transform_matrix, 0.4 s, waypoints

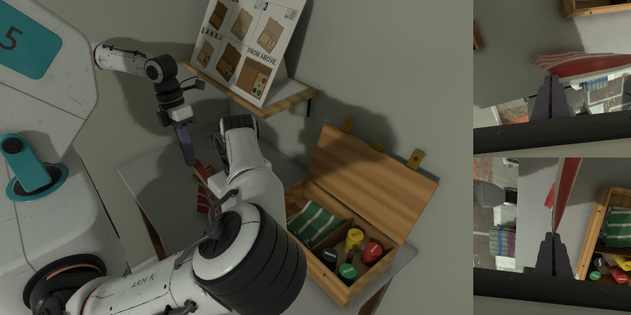R 393 -154 236, -1 0 -100, 100 1 -1, 2. L 398 100 254, 0 -27 -96, 0 -96 27, 2. Base. Camera 143 -538 818, 41 65 -64, 82 -58 -5
right matrix: -0.005 1.000 -0.010 0.393 1.000 0.005 0.002 -0.154 0.002 -0.010 -1.000 0.236; gripper: 0.002
left matrix: 1.000 0.000 0.000 0.398 0.000 -0.962 -0.272 0.100 0.000 0.272 -0.962 0.254; gripper: 0.002
base: 0.000 0.000 0.000

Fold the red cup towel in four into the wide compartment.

right matrix: -0.007 1.000 -0.006 0.422 1.000 0.007 0.003 -0.154 0.003 -0.006 -1.000 0.213; gripper: 0.000
left matrix: 1.000 0.000 0.005 0.426 0.001 -0.962 -0.272 0.100 0.005 0.272 -0.962 0.230; gripper: 0.000
